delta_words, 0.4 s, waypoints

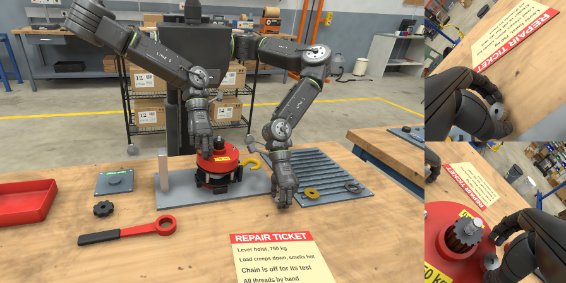R -6 369 607, 0 100 1, 25 1 -97, 39, tips 3 11 104, 20 63 105, 5 63 105, -8 34 55, -18 33 50. L 215 494 551, 0 100 0, -24 0 97, 34, tips 13 -16 105, 20 -63 106, 5 -62 105, -8 -34 55, -18 -33 50. Base. Camera 508, 2 49 87, 100 -4 0

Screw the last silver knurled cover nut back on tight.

R left 24 away 30 tipaway 0 close 5t510505501i500500500m500500500r500500500l501500499 L right 3 down 1 tipaway 0 open 1t500500500m500500500l500500500 B500500501
